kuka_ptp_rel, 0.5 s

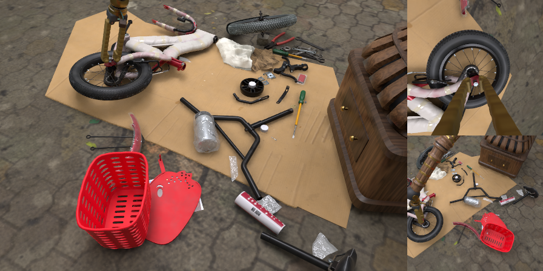R joints 17 102 22 9 40 -147, 1220 -341 179, 30 1 -96, 80 55 25, 26. Camera 759 865 1033, 3 -67 -74, -100 -6 1

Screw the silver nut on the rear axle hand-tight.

GRIP(10.6)
